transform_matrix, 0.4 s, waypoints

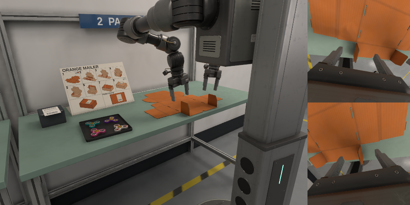R 433 -149 106, -3 17 -98, 19 -97 -18, 94. L 386 96 106, 4 -17 -98, 20 -96 18, 94. Base. Camera -543 632 434, 88 -35 -32, -38 -92 -3
right matrix: 0.981 0.190 -0.034 0.433 0.193 -0.966 0.172 -0.149 0.000 -0.175 -0.985 0.106; gripper: 0.094
left matrix: 0.980 0.196 0.036 0.386 0.199 -0.965 -0.172 0.096 0.001 0.175 -0.985 0.106; gripper: 0.094
base: 0.000 0.000 0.000

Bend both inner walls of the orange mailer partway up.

right matrix: 0.981 0.194 -0.014 0.501 0.194 -0.979 0.060 -0.214 -0.002 -0.062 -0.998 0.094; gripper: 0.110
left matrix: 0.981 0.195 0.012 0.424 0.195 -0.979 -0.058 0.184 0.001 0.059 -0.998 0.095; gripper: 0.110
